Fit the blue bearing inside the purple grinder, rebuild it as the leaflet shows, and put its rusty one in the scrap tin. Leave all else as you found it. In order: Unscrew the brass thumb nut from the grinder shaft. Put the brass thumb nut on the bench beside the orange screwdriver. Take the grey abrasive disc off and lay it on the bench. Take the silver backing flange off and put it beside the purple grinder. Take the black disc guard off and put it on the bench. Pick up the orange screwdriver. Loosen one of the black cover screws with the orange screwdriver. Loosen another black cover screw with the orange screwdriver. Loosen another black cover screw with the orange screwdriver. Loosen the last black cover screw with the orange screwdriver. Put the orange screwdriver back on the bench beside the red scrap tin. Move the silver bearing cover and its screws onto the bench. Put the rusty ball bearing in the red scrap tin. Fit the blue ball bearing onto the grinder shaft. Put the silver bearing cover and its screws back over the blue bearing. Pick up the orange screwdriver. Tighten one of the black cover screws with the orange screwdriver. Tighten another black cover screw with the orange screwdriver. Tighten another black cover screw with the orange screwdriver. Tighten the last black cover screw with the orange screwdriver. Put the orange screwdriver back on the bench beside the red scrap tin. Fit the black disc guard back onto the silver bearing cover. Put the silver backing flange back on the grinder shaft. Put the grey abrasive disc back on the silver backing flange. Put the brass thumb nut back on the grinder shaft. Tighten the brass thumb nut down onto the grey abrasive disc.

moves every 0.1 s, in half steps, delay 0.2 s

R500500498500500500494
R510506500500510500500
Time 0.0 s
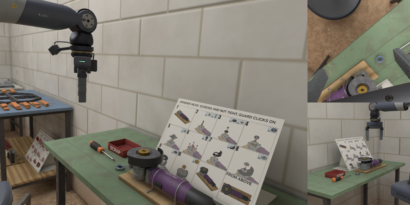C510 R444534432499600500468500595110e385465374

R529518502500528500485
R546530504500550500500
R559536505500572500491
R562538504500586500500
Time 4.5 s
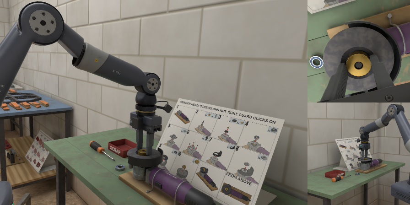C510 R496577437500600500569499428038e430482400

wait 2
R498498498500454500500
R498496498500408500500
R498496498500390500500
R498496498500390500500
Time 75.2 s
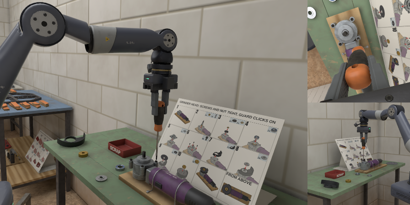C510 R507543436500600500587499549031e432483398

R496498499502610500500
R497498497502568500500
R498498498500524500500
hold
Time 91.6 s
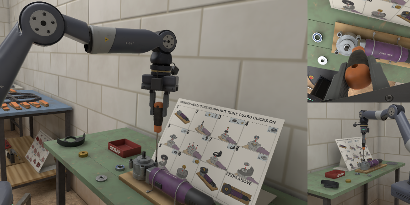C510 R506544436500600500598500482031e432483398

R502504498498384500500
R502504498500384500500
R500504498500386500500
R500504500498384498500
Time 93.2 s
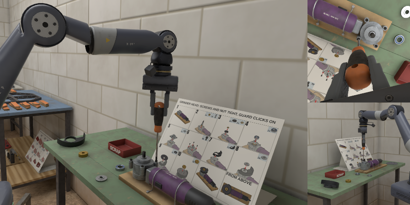C510 R507544437500600500400500491031e432483398

R497504497498382500500
R497504497500384500500
R497504497500394500500
R497504497500430500500
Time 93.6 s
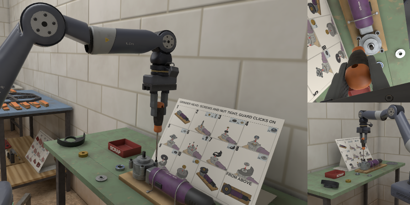C510 R506544437500600500450500413031e432483398

R498504498500474500500
hold
hold
R500492498
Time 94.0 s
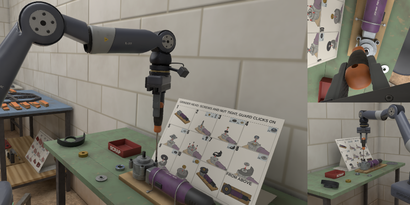C510 R506544437500600500469500405031e431483398

R500482498500508500500
R498482498500548500500
R497488503502590500500
R495492505502608500500
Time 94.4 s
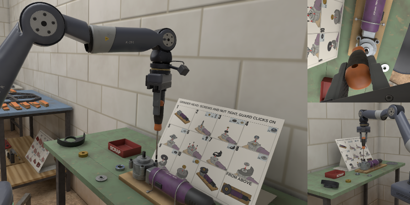C510 R506542437500600500446500416031e431483398

R493492506500614500500
R492492508500614500500
R490492508502614500500
R490492508502612500500
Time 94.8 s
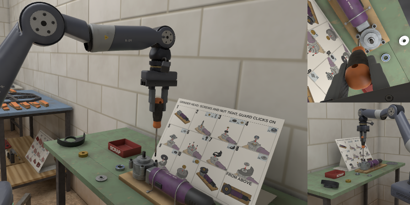C510 R505541439500600500403500475031e431483399

R488492511502614502500
R486494511502614502500
R486496511502614500500
R486500511502614500500
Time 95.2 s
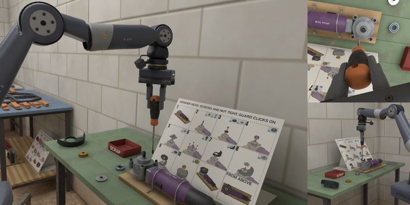C510 R502539442500600500424500565031e430482399

R484502512502614502500
R484502512502612502500
R486504511500616500500
R486506509500614500500
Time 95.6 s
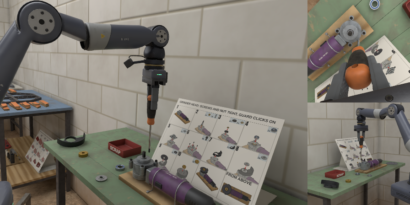C510 R500540444500600501489499599031e428482400

R487508507502614500500
R489506505502616500500
R489506505502614500500
R491504504502612500500
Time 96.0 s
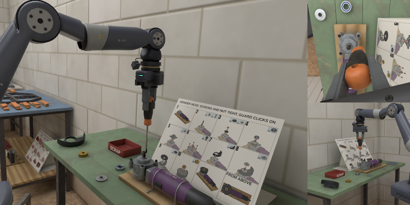C510 R497542446500600500568500573031e427481401

R494502501502614500500
R496500499502614500500
R496500499502606500500
R498508498500566500500
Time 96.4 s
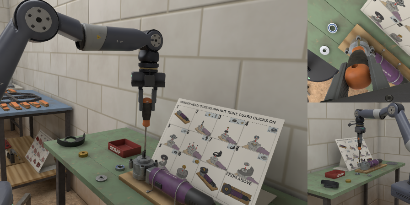C510 R496543447500600500600500496031e426481401

R500516498500516500500
R500512498500454500500
R501506496500406500500
R502506498498386500500
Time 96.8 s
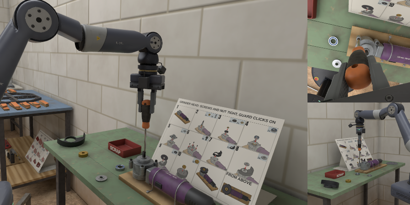C510 R496545447501600500598499482031e426481401

R502506498498382500500
R502506500498382500500
R502506500498382500500
R502504500498382500500
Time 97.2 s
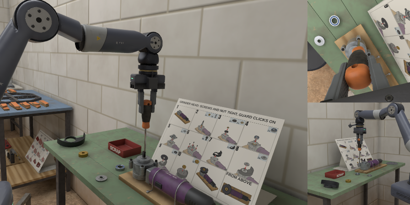C510 R496545447500600500578500563031e426481401

R500504500500380500500
R500504500500382500500
R500504500500380500500
R500504500500380500500
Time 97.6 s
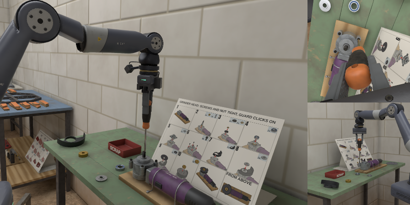C510 R497545448500600500491500600031e427481401

R498504500500380500500
R498504500500384500500
R498504500500382500500
R498504500500380500500
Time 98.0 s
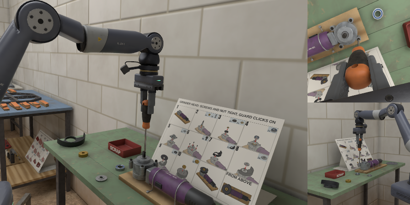C510 R497545448500600500424500565031e427481402

R496504501500382500500
R496504499500380500500
R498504498500382500500
R498504498500380500500
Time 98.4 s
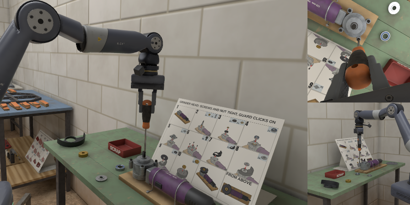C510 R496545448500600500404500471031e426481402

R498504498500382500500
R497504497500382500500
R497504497500388500500
R498504498500430500500
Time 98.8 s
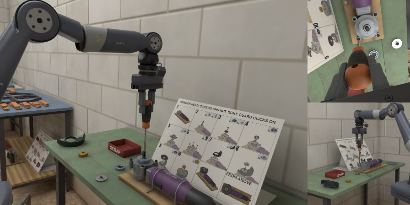C510 R496545448501600500461500408031e426481401

hold
hold
R500504498500498502500
hold
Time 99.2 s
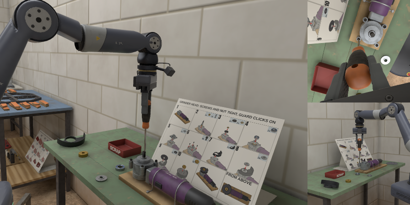C510 R496545448501600500480500402031e426481401

hold
R500494498
R500488498500508500500
R500486498502548500500
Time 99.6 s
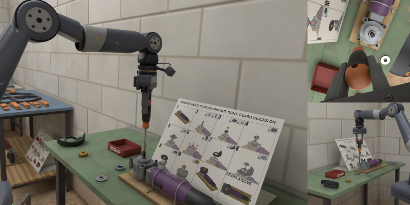C510 R496545448500600500481500402031e426481401

R500492498502592500500
R500498498502612500500
R500500498500618502500
R500498498500616502500
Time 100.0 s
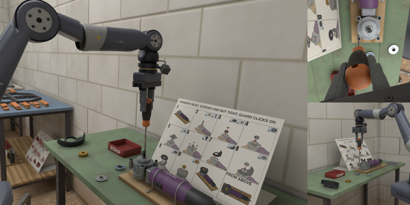C510 R496543448501600500430501429031e426481401

R502498498502618500500
R500496498502618500500
R500496498502618500500
R500498498500616500500
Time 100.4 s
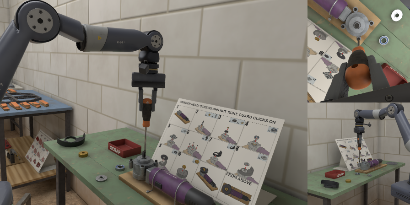C510 R496543448500600500400500509031e426481401

R499498496500618500500
R499498496502616500500
R499498496502618500500
R499498496502616500500
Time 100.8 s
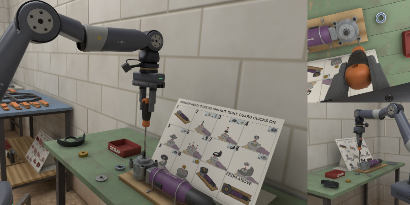C510 R497543448500600500444500583031e426481401

R499498496502618500500
R499498496502616500500
R499498496502616500500
R497498497502618500500
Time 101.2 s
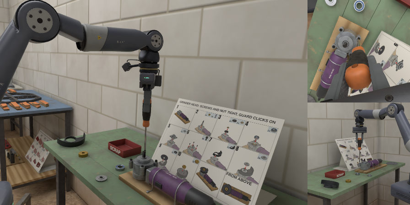C510 R497543447500600500527500596031e426481401

R497498497502618500500
R498498498502616502500
R498498498502618502500
R498498498502616500500
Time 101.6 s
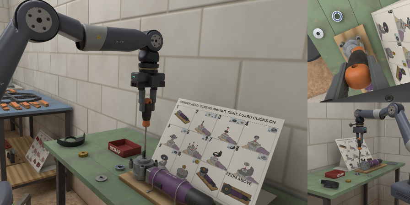C510 R496543447500600500592500540031e426481401

R496500499500608500500
R498508498500570500500
R500514498500516500500
R499510496500456500500
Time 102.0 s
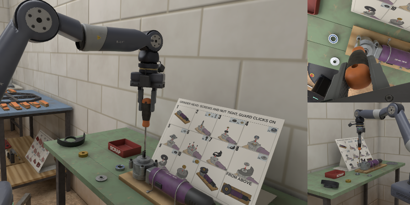C510 R496544448500600500595500469031e426481401

R499504496500408500500
R500504498500386500500
R500504498498380500500
R500504500498382500500
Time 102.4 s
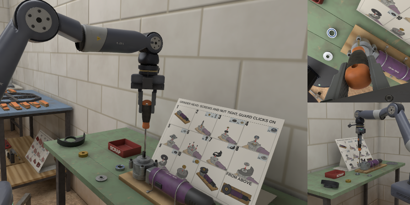C510 R496545447500600501597500524031e426481401

R500504500498380500500
R500504498498380500500
R500504498500382500500
R500504498500380500500
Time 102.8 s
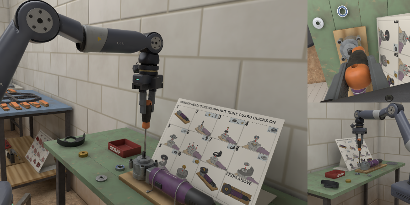C510 R496545448500600500534500594031e426481401

R500504500498380500500
R500504500498382500500
R500504500500380500500
R498504498500382500500
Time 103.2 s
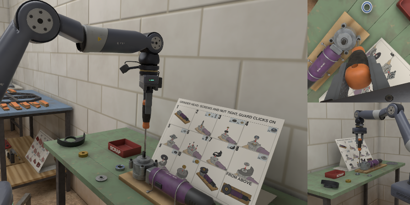C510 R497545448500600500458500591031e427481402

R498504500500382498500
R498504500500382498500
R498504500500380500500
R498504498500380500500
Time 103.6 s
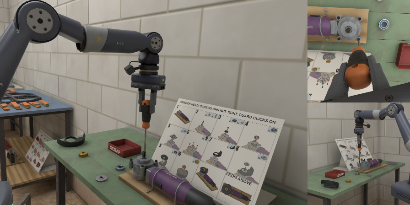C510 R496545448500600500404500526031e427481402

R498504498500380500500
R498504498500380500500
R498504498500380500500
R498504498500382500500
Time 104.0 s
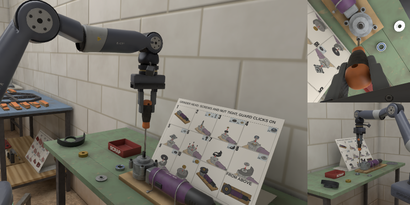C510 R496545448500600500419500442031e426481402

R498502498500390500500
R498494498500430500500
R498488498500482500500
R500486498502544500500
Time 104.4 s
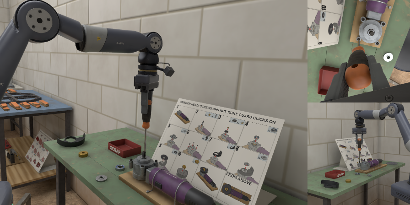C510 R496545448500600500478500402031e426481401

R500492498502592500500
R500498498502612500500
R500498498500614500500
R500498498500616502500
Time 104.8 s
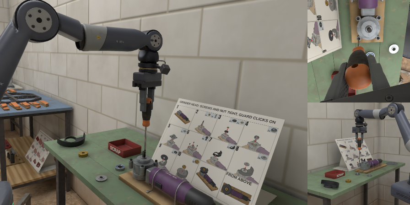C510 R496543448501600500430501429031e426481401

R500498498502616502500
R502498498502616500500
R500498498502616500500
R500498498500616500500
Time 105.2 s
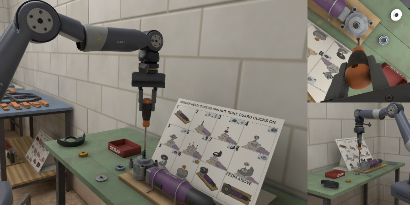C510 R496543448500600500402500520031e426481401

R499498496500616500500
R499498496502618500500
R499498496502618500500
R499498496502616500500
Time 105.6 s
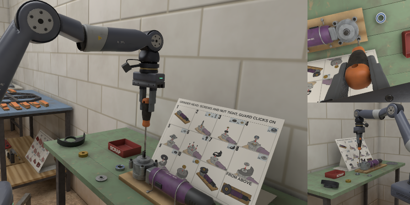C510 R497543448500600500453500588031e426481401

R499498496502616500500
R499496496502616500500
R499498496502614500500
R497498497502614500500
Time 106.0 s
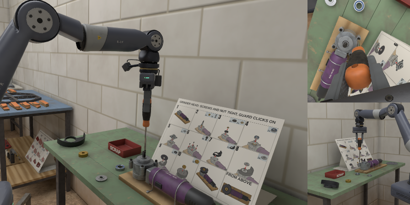C510 R497543447500600500528500596031e426481401

R497498497502618502500
R498498498502618502500
R498498498500616500500
R496498499500616500500
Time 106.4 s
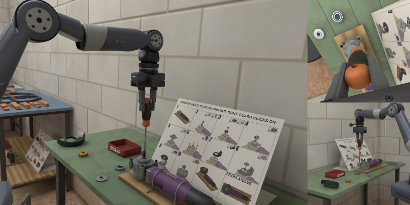C510 R497543447500600500592500539031e426481401

R498498498502608500500
R498498498502568500500
hold
hold
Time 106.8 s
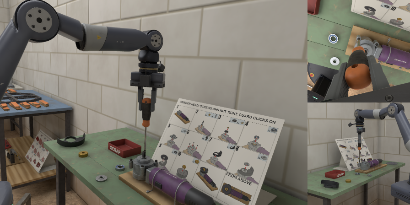C510 R496543447500600500595500468031e426481401

R499498496500500500500
R499500496
R500508498
R500514498500492500500
R500510498500452500500
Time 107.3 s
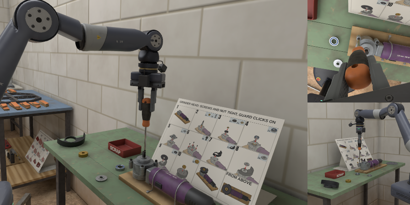C510 R496544447500600500594500467031e426481401

R500504498500408500500
R500504498498386500500
R500504498498384500500
R500504498498384500500
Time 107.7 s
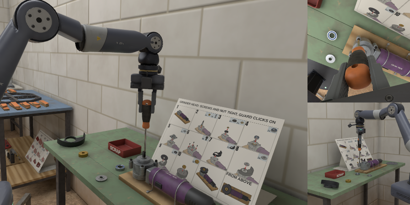C510 R496545447500600500599500513031e426481401

R500504498498382500500
R500504498498382500500
R500504498498380500500
R500504500498382500500
